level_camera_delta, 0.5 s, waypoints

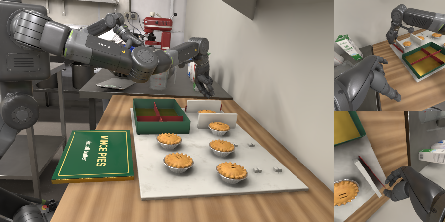R 213 286 1104, 61 75 -27, -26 50 83, 14, tips 15 32 125, 24 62 125, 6 62 125, -10 40 66, -21 39 59. L -137 175 1208, 3 91 -42, -100 0 -8, 72, tips 16 12 123, 16 -106 124, 6 -44 75, -10 -40 66, -22 -39 60. Base. Camera 375, 2 33 95, 100 -7 0

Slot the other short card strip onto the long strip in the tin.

R500556500500500500500t500500500i500499501m500499501r500500500l500500500 L500500500500500500499t500500500i500500500m500500500r500500500l500500500 B500500500
